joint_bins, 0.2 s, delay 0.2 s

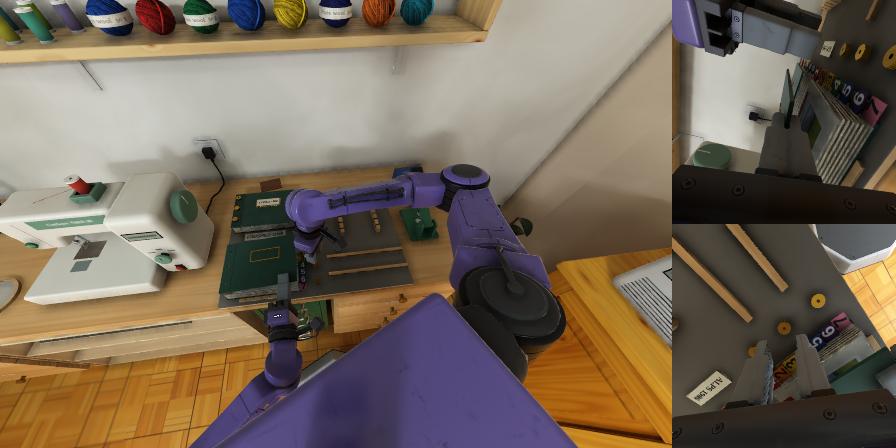R joints 74 50 93 119 -69 -105 65, 415 -147 844, -2 1 -100, -59 81 2, 26. L joints 4 29 108 117 119 -58 -160, 390 -41 844, 91 -40 0, -4 -9 -99, 3. Torso joints 719. Base. Head -31 54. Camera 113 -38 1425, 50 -31 -81, -52 -85 0

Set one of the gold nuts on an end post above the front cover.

128 128 128 128 127 129 128 70 128 128 128 128 128 128 128 0 128 128 128 128 128 128
